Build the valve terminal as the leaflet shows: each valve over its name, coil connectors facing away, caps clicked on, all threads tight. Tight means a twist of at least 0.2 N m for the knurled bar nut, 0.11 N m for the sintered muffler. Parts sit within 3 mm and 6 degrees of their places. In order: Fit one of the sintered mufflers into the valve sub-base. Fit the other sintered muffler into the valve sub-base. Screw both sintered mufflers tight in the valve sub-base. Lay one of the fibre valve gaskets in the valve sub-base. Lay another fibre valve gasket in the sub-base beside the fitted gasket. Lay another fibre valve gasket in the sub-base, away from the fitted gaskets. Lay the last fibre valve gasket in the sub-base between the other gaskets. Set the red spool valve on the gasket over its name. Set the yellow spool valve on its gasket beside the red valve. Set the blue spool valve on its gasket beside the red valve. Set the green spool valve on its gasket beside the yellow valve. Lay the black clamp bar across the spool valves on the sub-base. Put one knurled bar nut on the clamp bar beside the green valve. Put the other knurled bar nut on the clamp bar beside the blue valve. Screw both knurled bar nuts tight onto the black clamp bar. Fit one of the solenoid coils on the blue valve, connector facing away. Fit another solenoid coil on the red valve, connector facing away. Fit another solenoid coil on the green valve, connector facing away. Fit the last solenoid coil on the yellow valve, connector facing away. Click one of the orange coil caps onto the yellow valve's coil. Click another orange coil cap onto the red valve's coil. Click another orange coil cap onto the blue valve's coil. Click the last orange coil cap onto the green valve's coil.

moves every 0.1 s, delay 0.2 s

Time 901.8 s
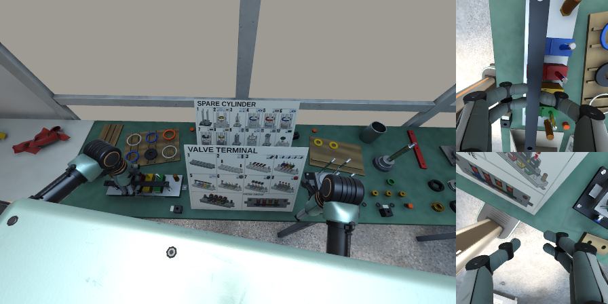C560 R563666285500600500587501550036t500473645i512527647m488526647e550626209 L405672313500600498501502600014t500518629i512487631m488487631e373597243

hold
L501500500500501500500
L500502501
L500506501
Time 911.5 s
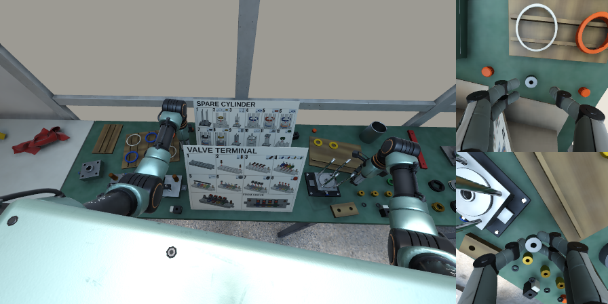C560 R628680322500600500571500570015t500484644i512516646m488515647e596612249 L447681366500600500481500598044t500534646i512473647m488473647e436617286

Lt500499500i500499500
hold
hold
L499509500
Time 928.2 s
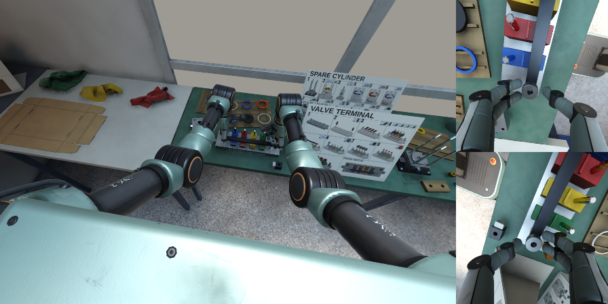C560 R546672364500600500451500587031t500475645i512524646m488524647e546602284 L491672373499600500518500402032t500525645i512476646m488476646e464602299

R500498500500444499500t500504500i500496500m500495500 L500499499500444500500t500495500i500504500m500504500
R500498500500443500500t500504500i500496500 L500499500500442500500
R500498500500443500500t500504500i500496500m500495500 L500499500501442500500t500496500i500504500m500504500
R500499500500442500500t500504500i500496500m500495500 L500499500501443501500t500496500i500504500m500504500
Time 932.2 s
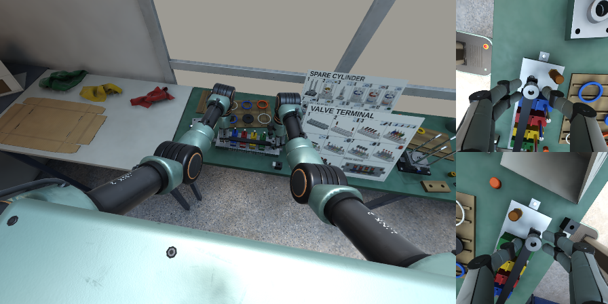C560 R545672365500600500530500405032t500475645i512524647m488524647e546601285 L490672374500600500502500600032t500525645i512476647m488476646e464600300

R499499498500477500500 L499499499500477500500
R499499498500453500500 L499499498500453500500
R499499498500443500500 L498498498501444500500
R499499497500443500500 L498498497501444500500
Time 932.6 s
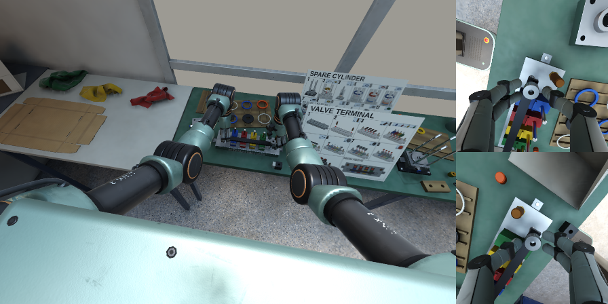C560 R545672365500600500560500420032t500475645i512524647m488524647e546601285 L490672374500600499468501595032t500525645i512476647m488476646e463600300

R499498497501444500500 L499499497500443500500
R499498497501442500500 L499499497500442500500
R500499497500443500500 L499498498500443500500
R501499497500444500500 L499499497500443500500
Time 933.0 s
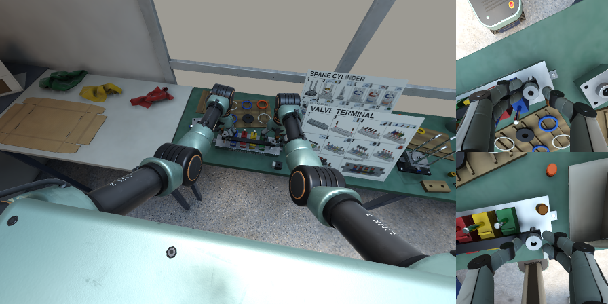C560 R545672364500600500600500492032t500475645i512524647m488524647e545602284 L490672374500600500408500539032t500525645i512476647m488476646e463601299

R501499498500444500500 L500499497500444500500
R501499498500443500500 L500499497500444500500
R501498497500442500500 L501498497500442500500
R501498497500443500500 L501498497500443500500
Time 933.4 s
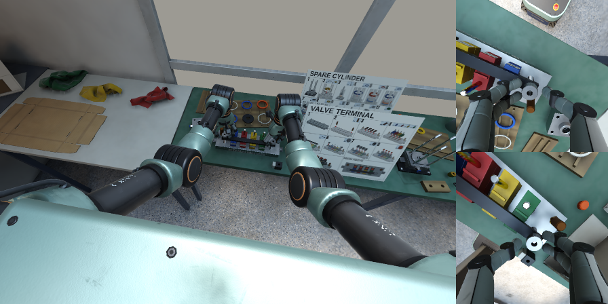C560 R545673364500600500572500570032t500475645i512524647m488524647e545602284 L490672373500600500410500457032t500525645i512476647m488476646e463602299

R501499498500443500500 L501499498500443500500
R501499498500443500500 L500499498500443501500
R501499499500442500500 L500499498500442501500
R501499499500444500500 L501498499501444500500
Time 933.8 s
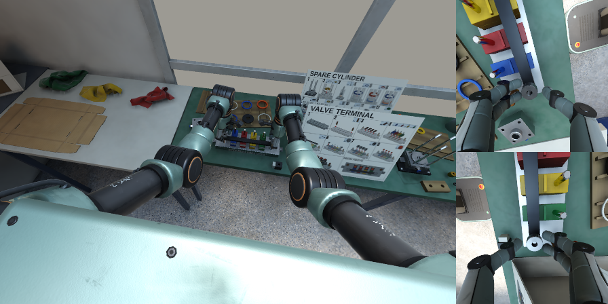C560 R546672363500600500495500600032t500475645i512524647m488524647e545603284 L490672373500600499473499404032t500525645i512476647m488476646e464602299

R501498499501444500500 L501498499501444500500
R501498499501443500500 L501499499500443500500
R501499499500443500500 L501499499500443500500
R500499500500443499500 L500498500501443500500
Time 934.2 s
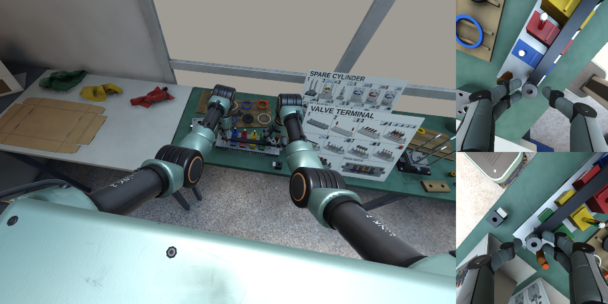C560 R546672364500600501422499563032t500475645i512524647m488524647e546603284 L491672373500600499554500416032t500525645i512476647m488476646e464602299

R500498500500443499500t500504500i500495500m500496500 L500499500501443500500t500496500i500504500m500504500
R499498500500443500500t500505500m500495500 L500499499500443500500t500495500i500505500
R499498500500442500500i500494500m500495500 L500499499500442500500i500505500m500505500
R500499500500443500500t500505500i500494500m500495500 L499499500500443500500t500495500i500505500m500504500
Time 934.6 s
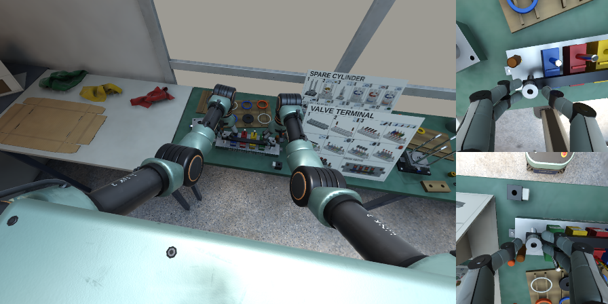C560 R546672364500600500401500483026t500478645i512521647m488522647e546602285 L491672373500600500599500484027t500522645i512478647m488479646e464601299

R499499500500446500500t500505500i500494500m500495500 L499498500500446500500t500495500i500505500m500504500
R500499499500482500500t500505500i500499500m500495500 L499498499500481500500i500499500m500504500
R500499497500526500500t500507497i500493497m500495498 L500499497500526500500t500501500m500505500
R501499496500551500500t500516493i500485494m500488495 L500499497500551500500t500493498i500506498m500504499
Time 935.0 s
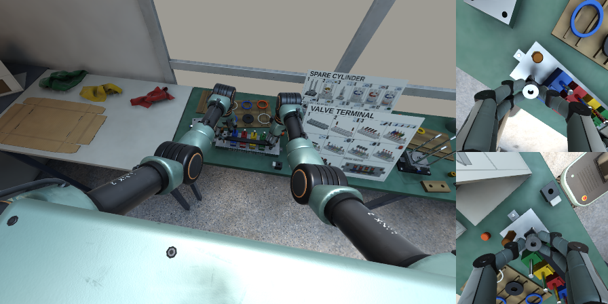C560 R546672365500600500430500429019t500482646i512518648m488518647e546601285 L491672374500600499589500546019t500518646i512482647m488482647e464600300

R501499496500556500500t500525487i500479490m500481491 L500499497500557500500t500483493i500514495m500510496
R500499496500557500500i500480491 L500498498501557500500t500475488i500521492m500515493
R500498496500558500500t500525487i500479491m500481492 L499498498501558500500t500475487i500522491m500517492
R500498496500556500500 L499498498500556499500i500522491m500518492
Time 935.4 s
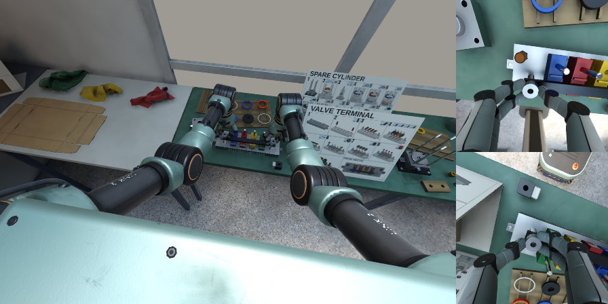C560 R546673364500600500400500500015t500484645i512516646m488516646e546602284 L491673373499600499595500468015t500516645i512482646m488485646e464601299

R499498496500558500500 L499498498500557499500m500517493
R499498496500558500500 L499497498500558499500
R498498496500558500500 L499497498500559500500
R498498496500558500500 L500498498500558500500
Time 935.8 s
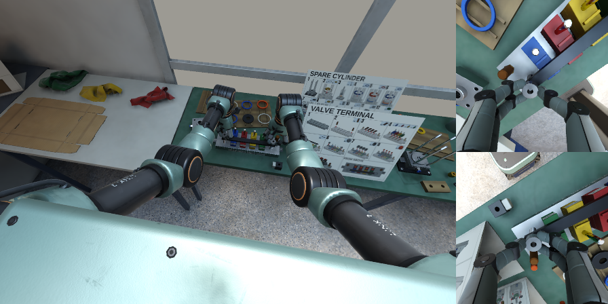C560 R546673364500600500433500574015t500484645i512516646m488516646e546603284 L491673373500600500540500408014t500515645i512482646m488486646e464602298

R498498497500557500500 L500498498500557500500t500477489i500521492m500516494
R498498497500557500500 L500498498500557499500t500476488i500522491m500516493
R498498497500558500500 L500498498499558499500m500517493
R498498498500556501500 L500498498499556500500
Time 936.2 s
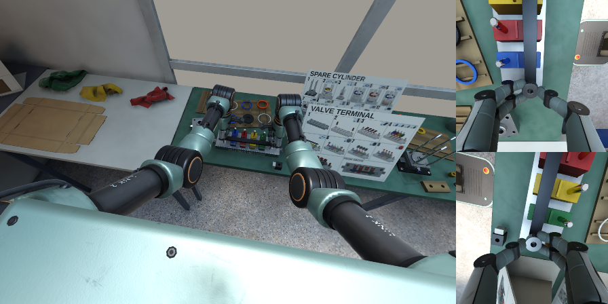C560 R546673363500600500513500599015t500484645i512516646m488516646e545603283 L490673373500600500457500410015t500515645i512482646m488486646e464602298

R498498498500556501500 L500498497500557500500
R498498498500557500500 L500498497500558500500
R498498498500557500500 L500498497500557500500
R499498499500557500500 L500498497499557500500
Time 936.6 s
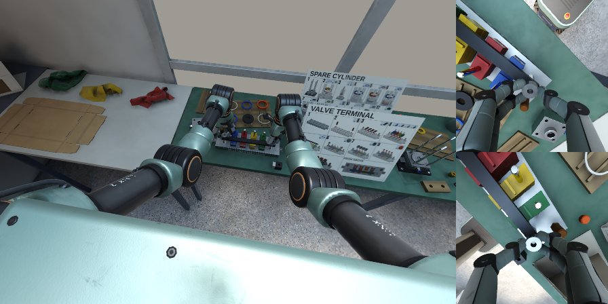C560 R545673363500600500582500557015t500484645i512516646m488516646e545602284 L490673374500600500404500473014t500515645i512482646m488486646e463602298

R499498499501557500500 L500498497499557500500
R500498499501557500500 L500498497500557500500
R500498499500558500500 L500498497500558500500
R500498499500557500500t500522489i500481492m500483493 L500498497500557500500t500478489i500520492m500515493
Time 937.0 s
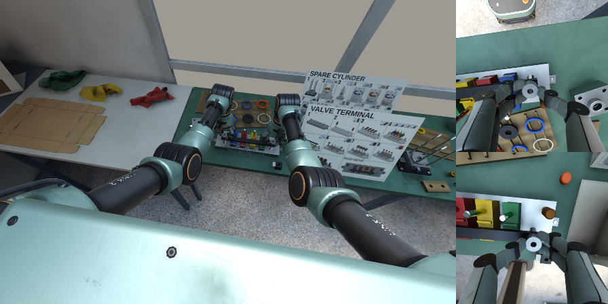C560 R545673364500600500597500476015t500484645i512516646m488516646e545602284 L490673374500600500416500554014t500515645i512482646m488486646e463601299

R501498499500556500500t500510496i500491497m500492498 L500498497500556500500t500490496i500509497m500507497
R501498499500557500500t500499500i500501500m500501500 L499498497500557501500t500501500i500499500m500499500
R501498498500542500500t500498500i500502500m500502500 L499498497500542501500t500502500i500498500m500498500
R500498498501520500500t500498500i500503500m500503500 L498498497500520500500t500502500i500497500m500497500
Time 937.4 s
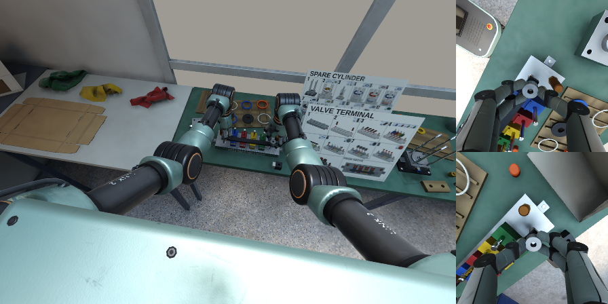C560 R545673365500600500546500411017t500482645i512517646m488517646e545601285 L491673374500600500484500599017t500517645i512482646m488485646e464600300

Rt500497500i500504500m500503500 Lt500503500i500496500m500496500
Rt500495500i500506500m500505500 L498499498t500505500i500496500m500494500
Lt500506500m500494501
Lt500504500
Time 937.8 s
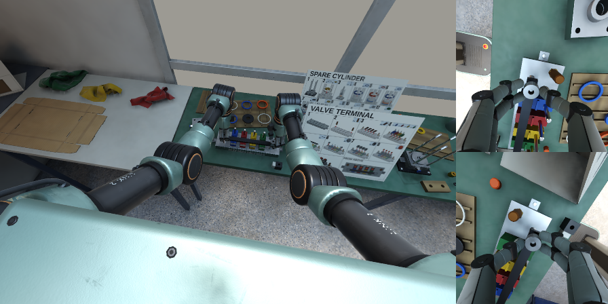C560 R545673365500600501530501405025t500478645i512521647m488521646e546601285 L491673374500600500502500600025t500521645i512478647m488480646e464601300

R500499499
L500499499m500499500
R500499499t500499500
L500498499
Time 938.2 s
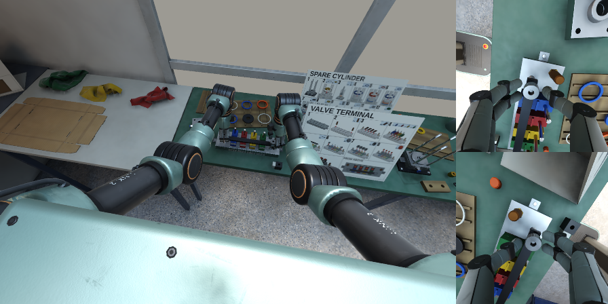C560 R545673365500600501530501405031t500476645i512524647m488523646e546601285 L491673374500600500502500600032t500525645i512476647m488476647e463600300

hold
hold
R499498498500477500500 L499499498500477500500
R499498498500453500500 L499499498500453500500
R499499497500443500500 L498499498500443500500
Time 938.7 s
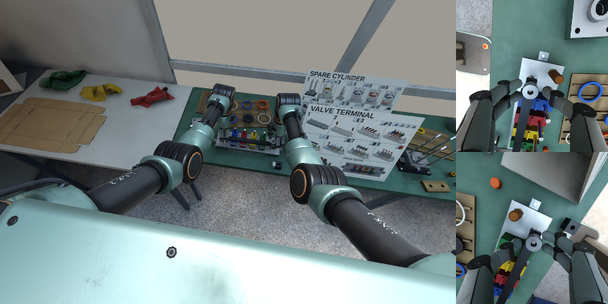C560 R545673365500600501533500406032t500475645i512524647m488523646e546601285 L491673374500600500498500600032t500525645i512476647m488476647e464600300

R499499497500442500500 L498498498500442500500
R499499497500442500500 L498498497500442501500
R499498497500443500500 L499499497500443501500
R500498497500443500500 L500499497500444500500
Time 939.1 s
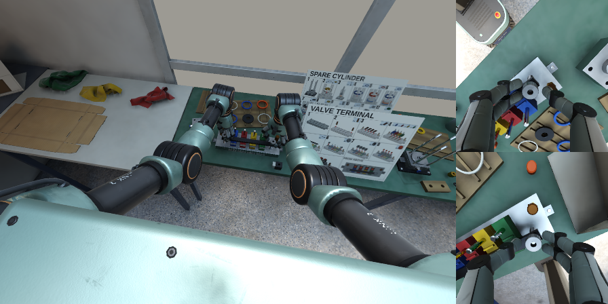C560 R545673365500600500592500462032t500475645i512524647m488523646e545601285 L490673374500600500425500566032t500525645i512476647m488476647e463601300

R500499497500443500500 L500499497501443500500
R500499497500442500500 L499499497501442500500
R501499497501443500500 L500498497500443500500
R501498498501443500500 L500498497500443500500
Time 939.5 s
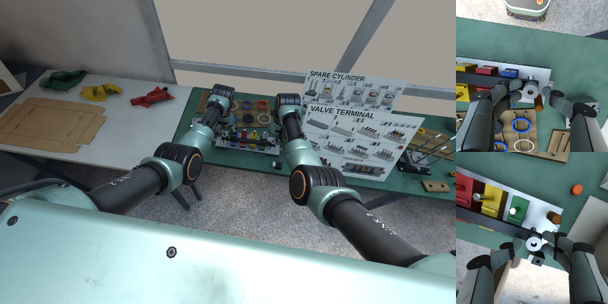C560 R545673364500600500590500543032t500475645i512524647m488523646e545602285 L490673374500600500401500487032t500525645i512476647m488476647e463602299

R501498498500444499500 L501498497500443500500
R501499498500443499500 L501499497500443500500
R501499498500443500500 L501499498500443500500
R502499499500442500500 L501499499501442500500
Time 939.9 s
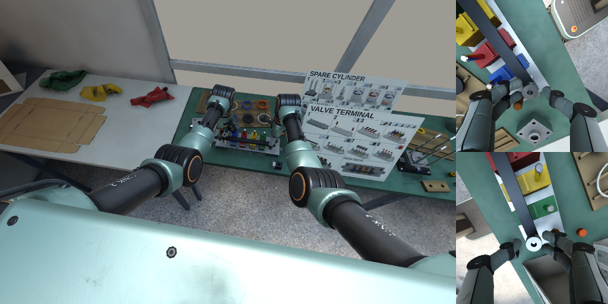C560 R545673364500600500528500596032t500475645i512524647m488523646e545603284 L490673373500600499443499418032t500525645i512476647m488476647e464602299

R502499499500442500500 L501498499501443500500
R501498499500443500500 L501499499500444500500
R501498499500442500500 L500499499500442500500
R500498500500442500500 L500498499500442500500
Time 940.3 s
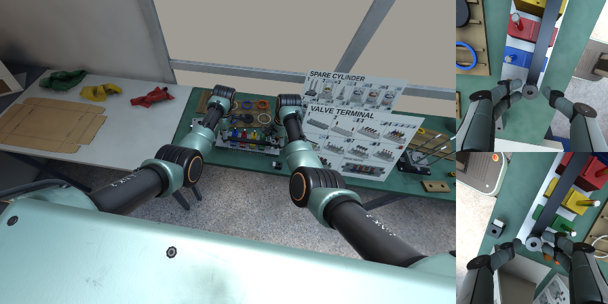C560 R546673364500600500446500584032t500475645i512524647m488523646e546603284 L491673373500600500523500403032t500525645i512476647m488476647e464602299

R500499500500444500500 L500499499500444500500
R500499500500442500500t500503500i500496500m500496500 L500499500500442500500t500496500i500504500m500504500
R500499500500443500500t500504500i500495500 L500499500500443501500t500495500i500505500m500505500
R499498499500443500500t500504500i500495500m500496500 L500498500500443501500t500495500i500505500m500505500
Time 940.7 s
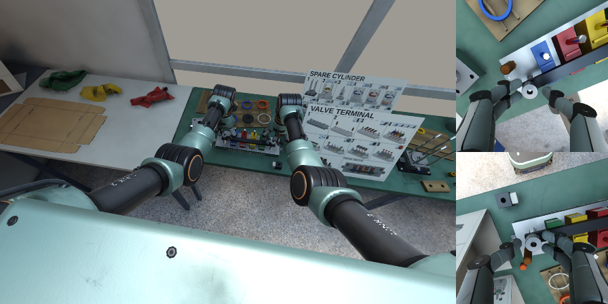C560 R546673364500600500401500515032t500475645i512524647m488523646e546602285 L491673373500600500589500454032t500525645i512476647m488476647e464601300

R499498499500443500500t500504500i500495500m500496500 L500498499501442500500t500495500i500505500m500505500
R499499499501446500500t500504500i500495500m500496500 L499498499501445500500t500495500i500505500m500505500
R500499499501480500500t500504500i500495500m500496500 L499499498500480500500t500495500i500499500m500501500
R501499498500525499500t500504500i500500499m500499500 L500499498500526500500t500498499i500502499m500503499
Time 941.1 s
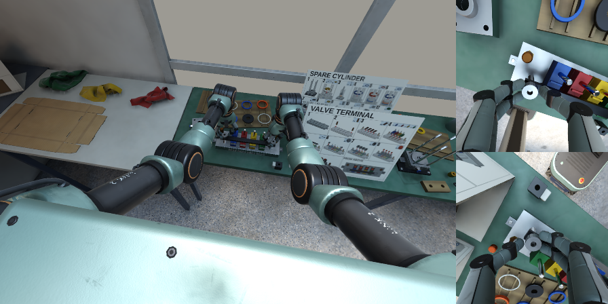C560 R546673365500600500423500436022t500480645i512519647m488519646e546601285 L491673374500600500593500536020t500519645i512481647m488481647e464600300

R501499497500551500500t500506498i500494498m500496499 L500499497500551500500t500488495i500510496m500510496
R500499497500558500500t500515493i500486495m500487495 L500499497500558500500t500479490i500519493m500518493
R500499497500557500500t500517492i500485494m500485494 L500499497500557500500t500482491i500516494m500515494
R500498497500557500500i500486495 L499498497500557500500t500483492i500515495m500514495
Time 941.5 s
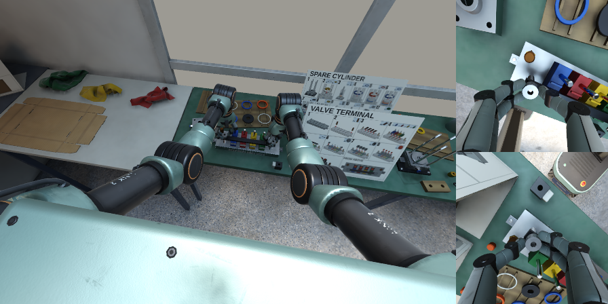C560 R546673364500600500405500469018t500483645i512517647m488518647e546602285 L491673374500600500600500500017t500517645i512483646m488483646e464601300

R500498497500557500500i500486495m500485495 L499498497500557500500t500482492
R500498497500557500500 L499498497500557500500m500515495
R499498497500557500500t500518492i500485494m500484494 L499498497500557500500t500480491i500517494m500516494
R499498497501558500500t500516493i500486495m500485494 L498498497499558500500i500517493
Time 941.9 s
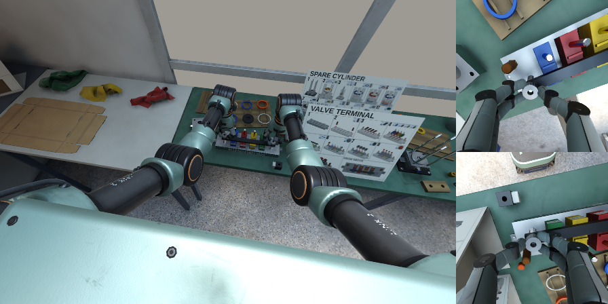C560 R546673364500600500413500549016t500483645i512516646m488516646e546602284 L491673373499600500567500426016t500516645i512483646m488483646e464601299

R499498497500558500500 L498498498499558500500t500478489i500518492m500518492
R498498497500558500500 L498498498500558499500i500519492
R498498498500557500500 L498498498500557499500t500476488i500520492m500520492
R498498498500557500500 L498498499500557500500
